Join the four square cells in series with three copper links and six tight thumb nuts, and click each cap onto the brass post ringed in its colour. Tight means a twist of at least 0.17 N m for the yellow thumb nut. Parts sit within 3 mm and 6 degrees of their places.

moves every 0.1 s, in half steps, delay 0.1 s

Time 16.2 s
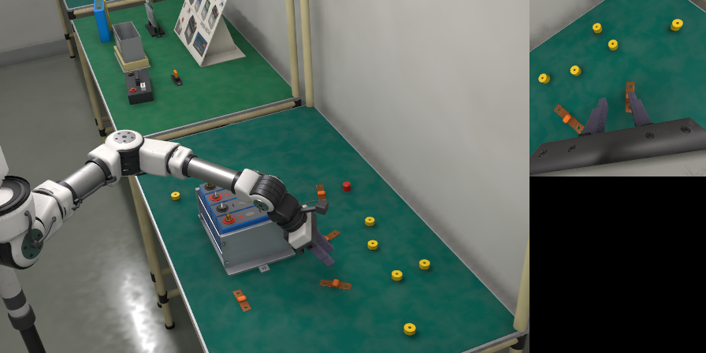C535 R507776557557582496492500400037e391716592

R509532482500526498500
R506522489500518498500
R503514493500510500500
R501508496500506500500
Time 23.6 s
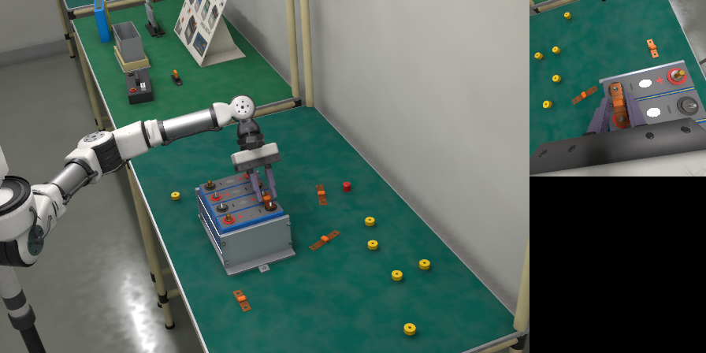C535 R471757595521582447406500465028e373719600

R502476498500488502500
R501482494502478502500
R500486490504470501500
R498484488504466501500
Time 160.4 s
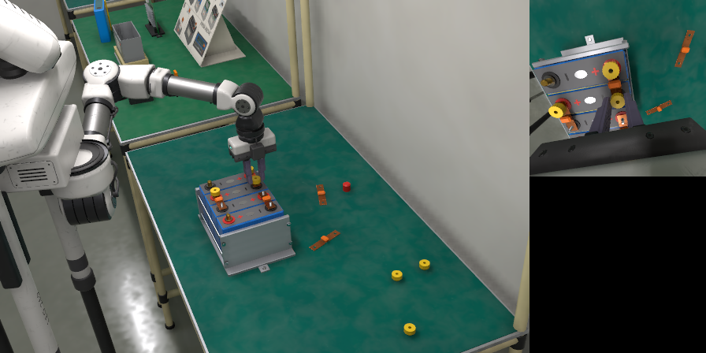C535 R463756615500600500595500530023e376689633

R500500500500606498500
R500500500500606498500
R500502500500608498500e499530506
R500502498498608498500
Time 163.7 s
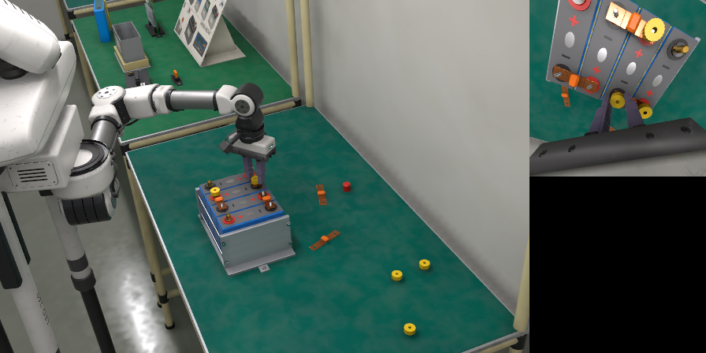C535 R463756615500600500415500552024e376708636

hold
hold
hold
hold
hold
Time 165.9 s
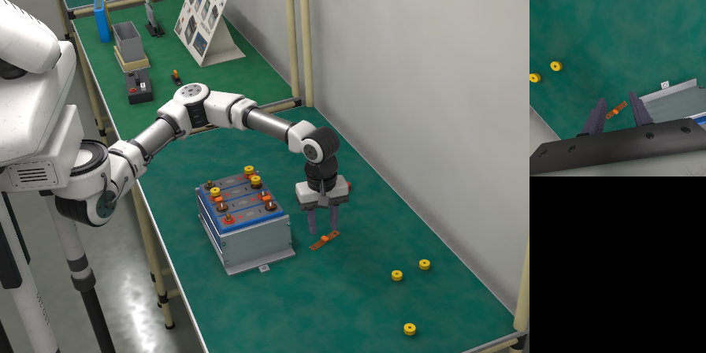C535 R505760562500600501403500475040e431701618

R566534417500462500500
R566534417502462498500
R565536419502464498500
R565536419500464498500
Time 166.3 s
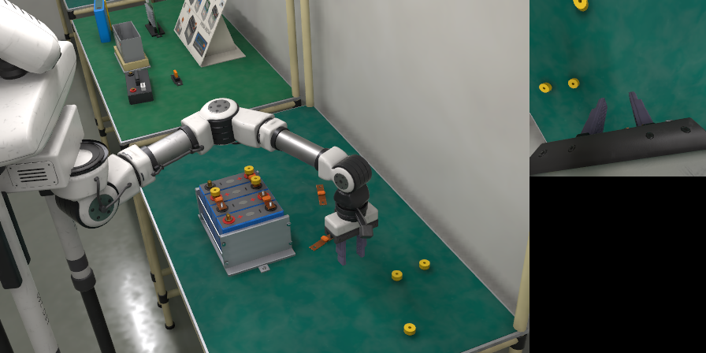C535 R519767544499600501414500449040e448705602

R567534419500464498500
R567534419500464498500
R566536417500462498500
R563536421502462498500
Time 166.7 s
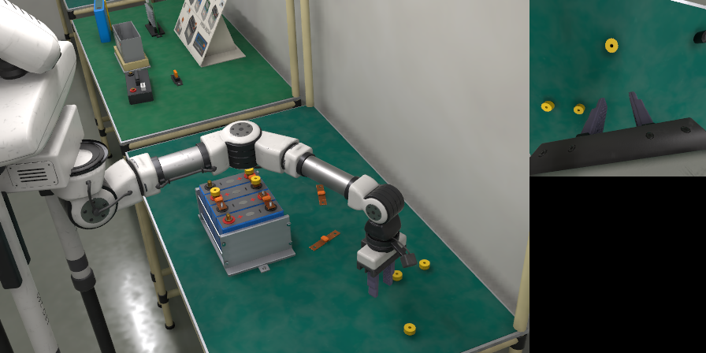C535 R534775526499600500431499427040e461710582

R551534436502468498500
R538530454500476498500
R526524473500484498500
R514520485500488498500
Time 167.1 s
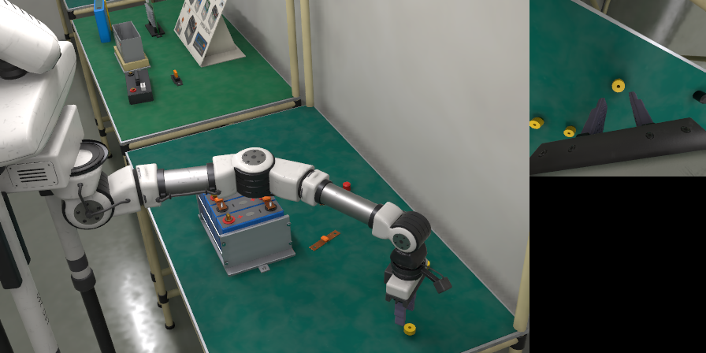C535 R544782513499600500449500414040e467715561

R509512494
R506506497500496500500
hold
R500502500
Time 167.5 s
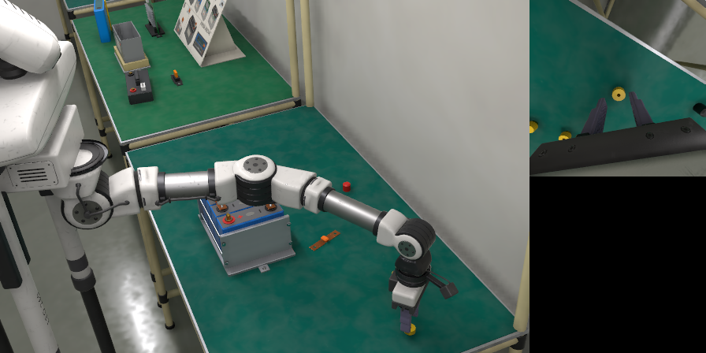C535 R545784511499600500453500412040e468717556

hold
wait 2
R502506498
R501514496
R501518496
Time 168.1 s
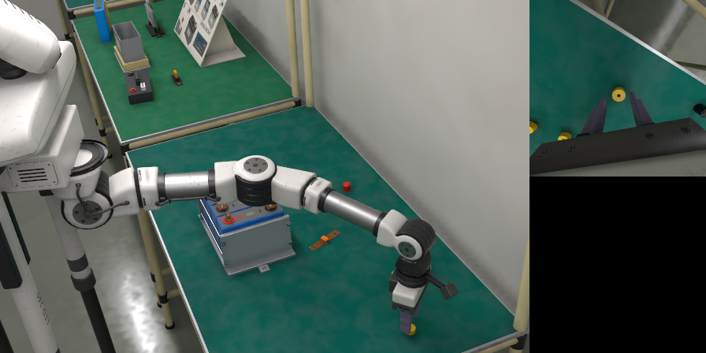C535 R545785511500600500453500412040e468717556

R501518496
R502514498
R500510500
hold
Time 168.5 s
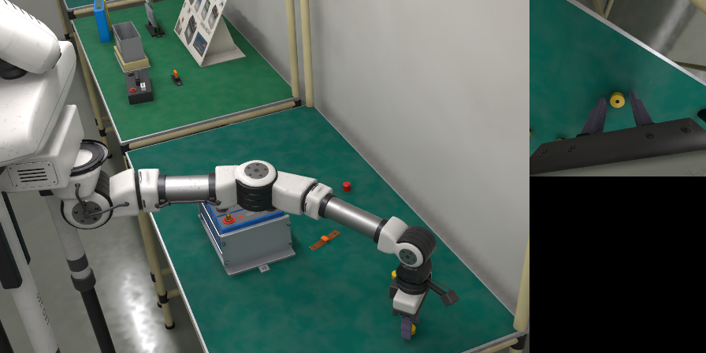C535 R546789510499600500453500412040e468719554

hold
R500500500500500498460
hold
hold
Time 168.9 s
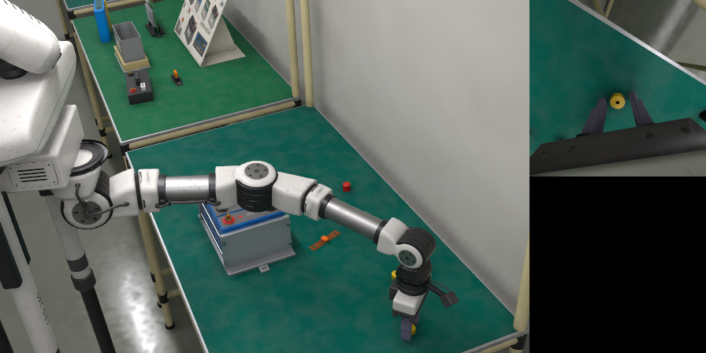C535 R545789510500600500453500412040e468719555

hold
hold
hold
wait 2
R500490500
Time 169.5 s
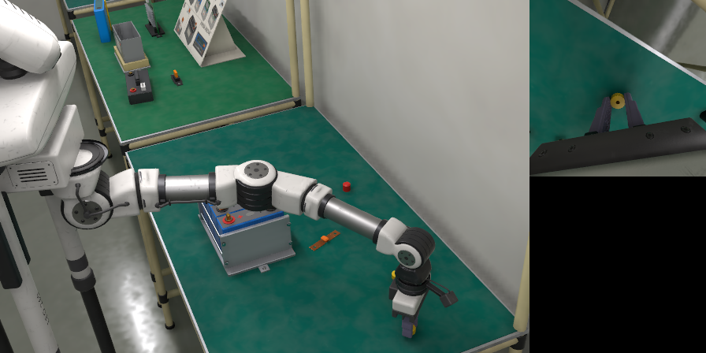C535 R545789510500600500453500412024e468719555

R497480505
R477474520500490500500
R454472539500478502500
R433468555500470502500
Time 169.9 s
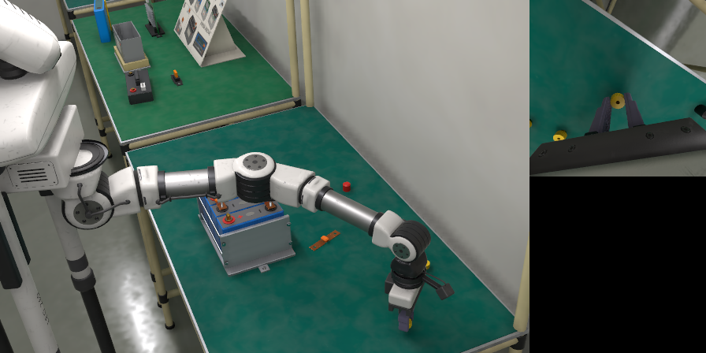C535 R542785513501600500458500409024e467717560

R420462561500466502500
R416462566500464502500
R416460566498464502500
R416462566498464502500
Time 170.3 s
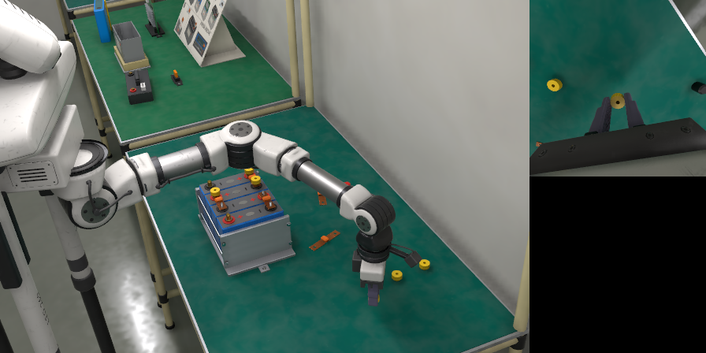C535 R523776528501600500485500401024e457708589

R416460566500464502500
R416460566500464502500
R416460566500464502500
R416462566500464502500
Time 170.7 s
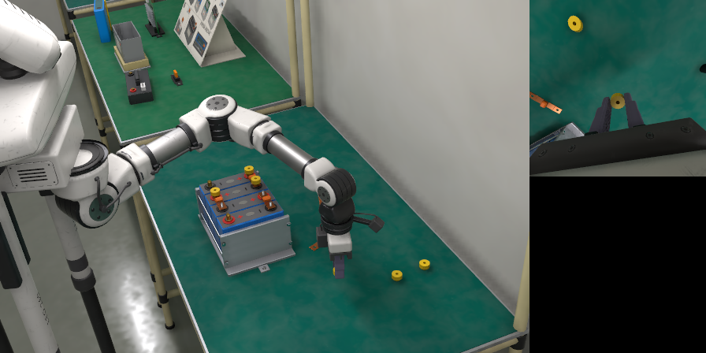C535 R505768542501600500511500401024e443701607

R418460566500464502500
R418460566498464502500
R416460566498464502500
R416462566500464502500
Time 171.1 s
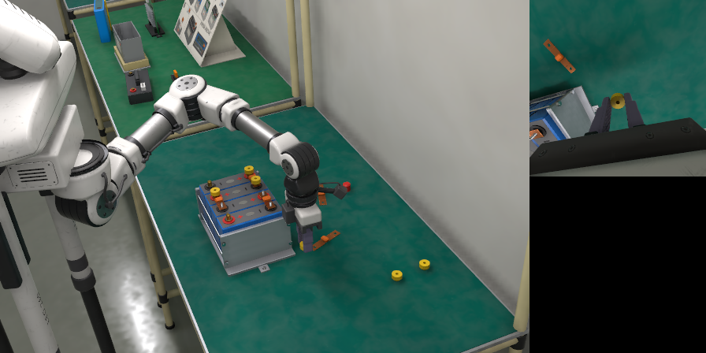C535 R490760555500600500534500406024e430696618

R418460566500464502500
R416460566500464502500
R417462568500464502500e389482538
R417468568500464500500e384486531
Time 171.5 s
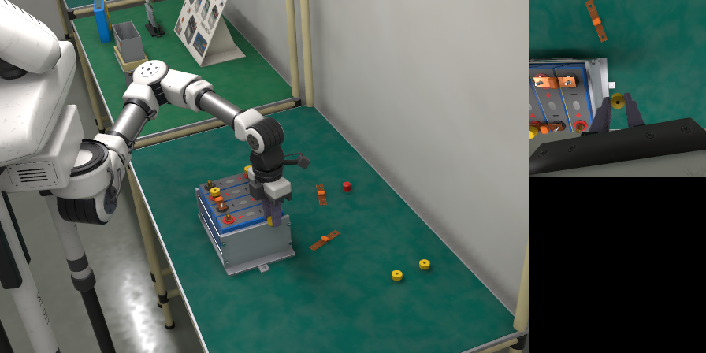C535 R472752569500600500558500418024e408689628

R415478568500462500500
R413488569500462502500
R417496568500464502500
R431504555498470502500
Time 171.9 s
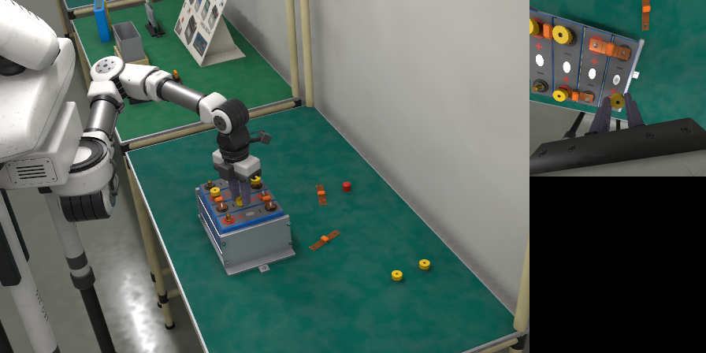C535 R451748585500600500580500440024e374687633

R449510542498476502500
R466514526500482502500
R481512516502488500500
R489508508500494500500
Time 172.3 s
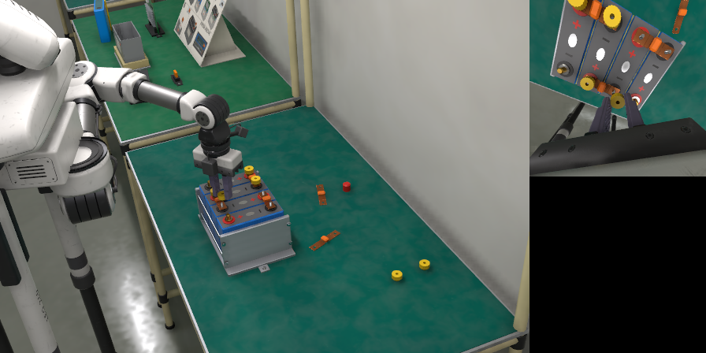C535 R443751592500600500587500452024e362688632

R495506505500496500500
hold
hold
hold
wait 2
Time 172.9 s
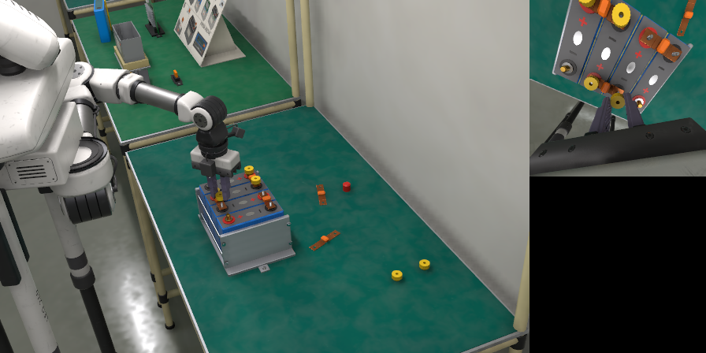C535 R442751593500600500588500453024e361688632

R500506500
R500512500
R500512500
R500510500
R500510500
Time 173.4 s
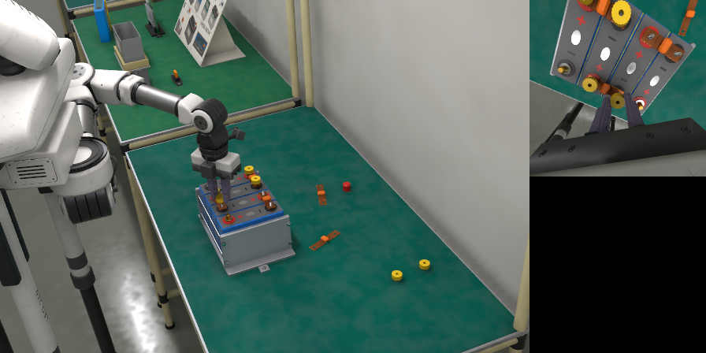C535 R442753593500600500588500453024e361689632

R500512500
R500514500
R500512500
R500506500
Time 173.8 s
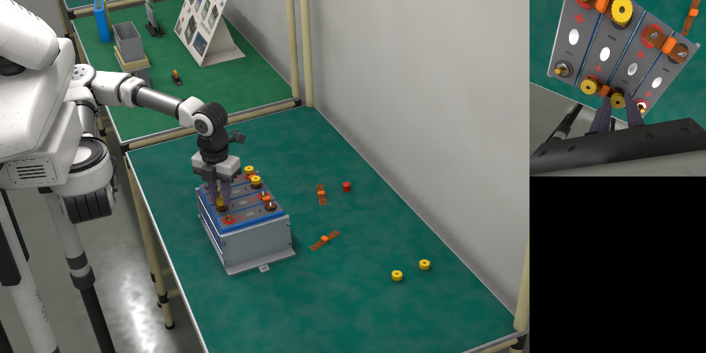C535 R442756593500600500588500453024e362690632

hold
hold
R502506500500546500500e501522506
R502506498500592500500
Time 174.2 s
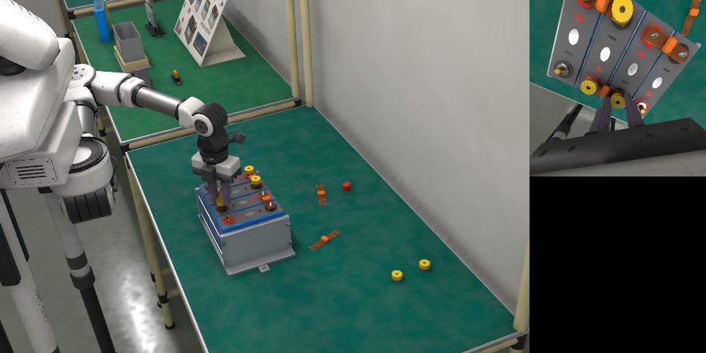C535 R442756593500600500587500450024e362690632

R502506498500608498500
R502506498498610498500
R502506498498610500500
R502506498498612500500
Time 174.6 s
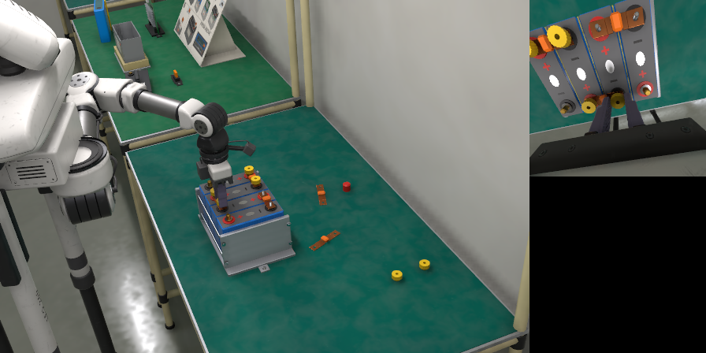C535 R442756593500600501525501403024e362696634

R502506498498612498500
R502506498498612498500
R501506496498610500500e503534506
R499506496498610500500
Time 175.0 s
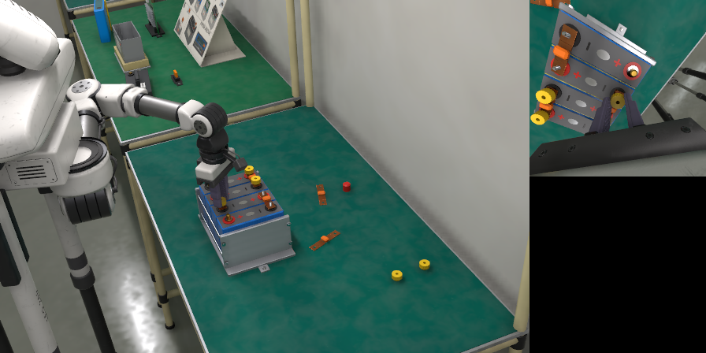C535 R442756593500600501446501416024e362701634

R499504496498612500500
R499504496498612500500
R499504496498612500500
R499504496498612500500
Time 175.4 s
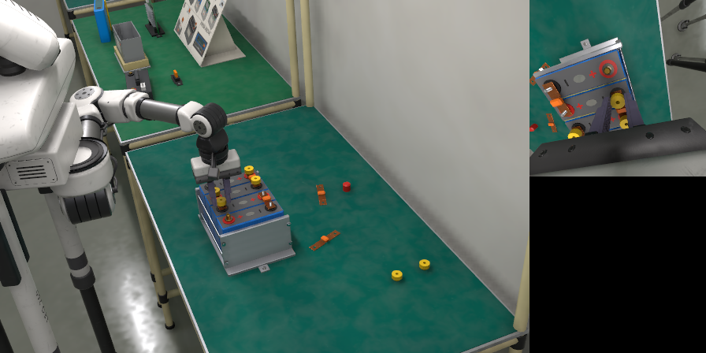C535 R442756593500600501402501482024e363706635

R499504496498610500500
R500504498498610500500
R500504498498612500500e500494498
R500504498498612500500e498484498
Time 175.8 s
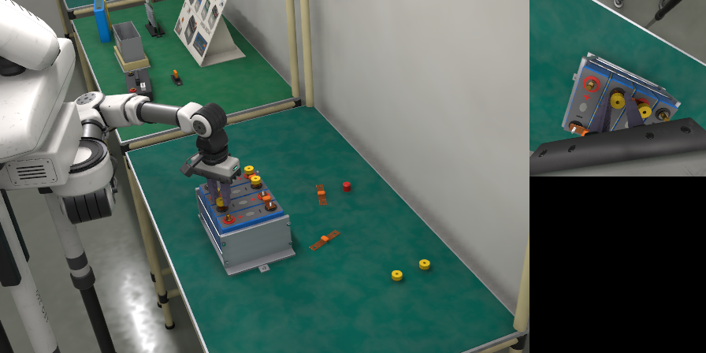C535 R442756593501600501420500560024e363710635

R500504498498610500500
R500504498498610500500
R500504498498612500500
R500504498498604500510
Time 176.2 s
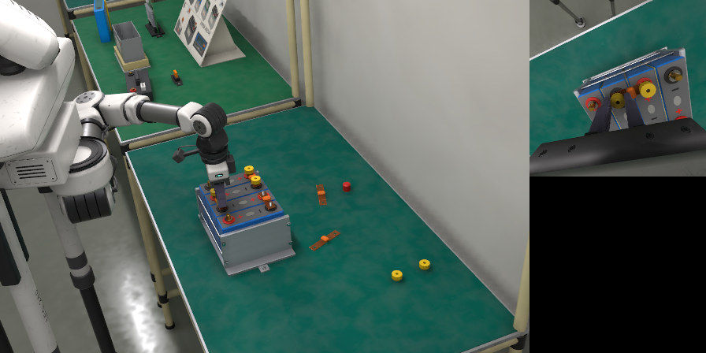C535 R442756593500600501499499600024e363711635

R500504498498566500506
hold
hold
R500500500500494500500
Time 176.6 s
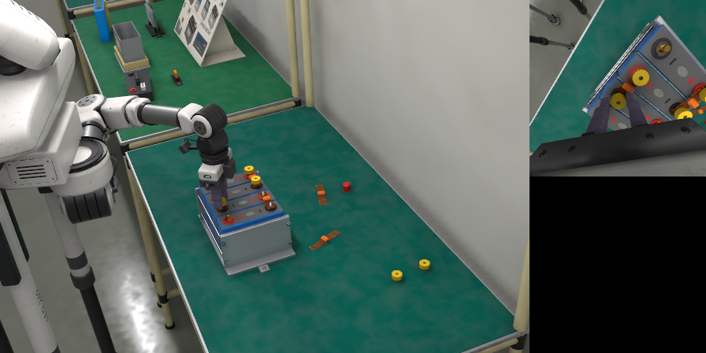C535 R442756593500600500528500596030e364712635

R500498500500456500500
R500498500500414500500
R500500500500394502500
R500500500500390502500
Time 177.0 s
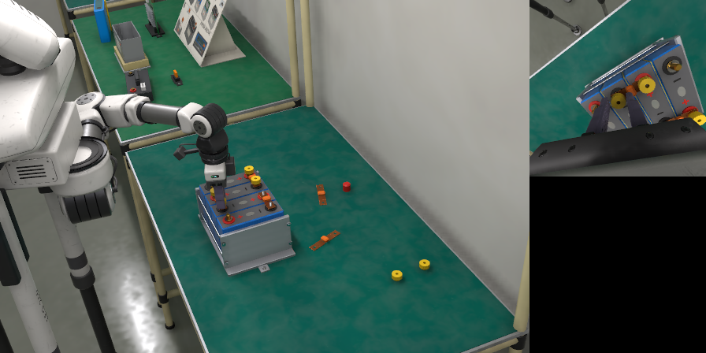C535 R442756593500600500485500599030e363711635

R500500500500390500500
R500500500500390500500
R500500500500390500500
R500500502500390500500e494488499
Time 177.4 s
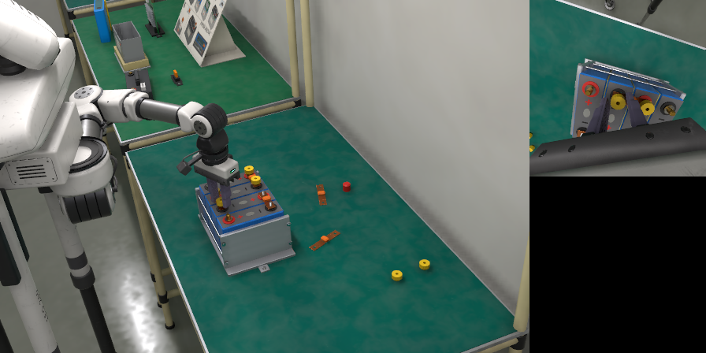C535 R442756593500600500412500548030e363704635

R498500500500390500500
R500500500500390500500
R500500500500390502500
R500500500500390502500
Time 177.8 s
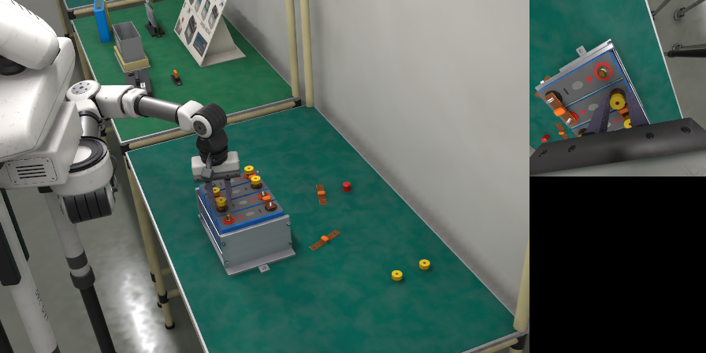C535 R442756593500600500402500478030e362702634

R500500500500390500500
R500500500500390500500
R500500500500390500500
R500500500500390500500
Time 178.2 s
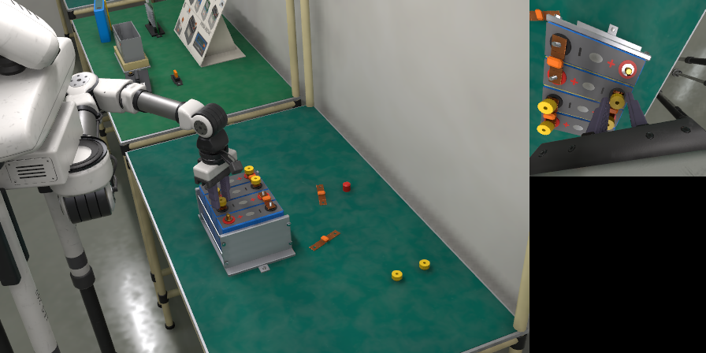C535 R442756593500600500450500413030e362696634

R500500500500390500500
R500500500500390502500
R500500502500390502500
R500500500500390500500
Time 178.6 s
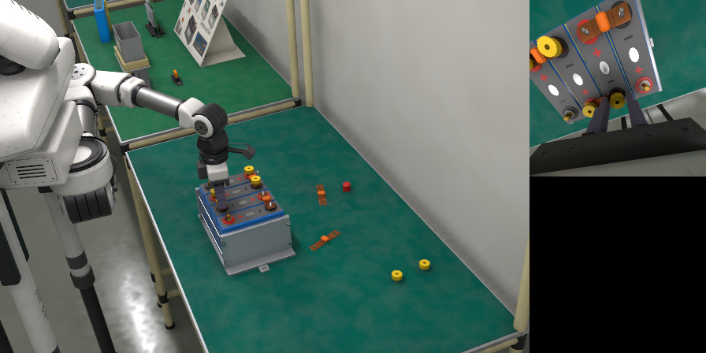C535 R442756593499600500530500404030e361689632

R498500500500390500500
R500500500502390500500
R500500500502390502500e502500500
R500500500500392502500e502508502
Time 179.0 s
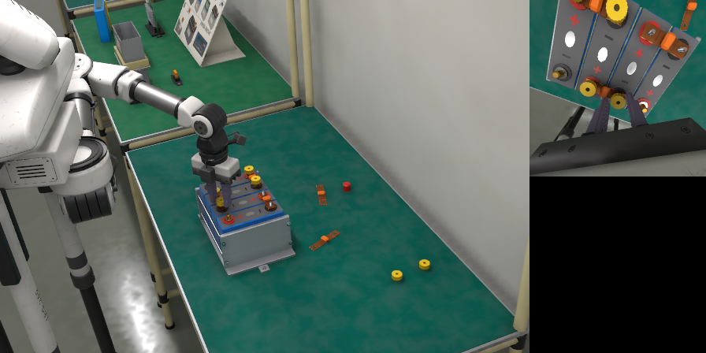C535 R442756593500600501590500457030e361682630

R500500500500392500500e500500498
R500498500500390500500e498508502
R500500500500390500500
R500500500500398500500e501482494
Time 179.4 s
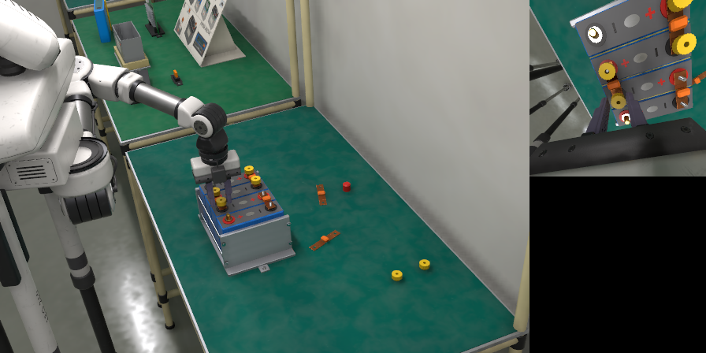C535 R442756593500600500593500536030e361683630

R500500500500436502500
R500500500500476500500
R500500500500496500500
R500500500500500500483
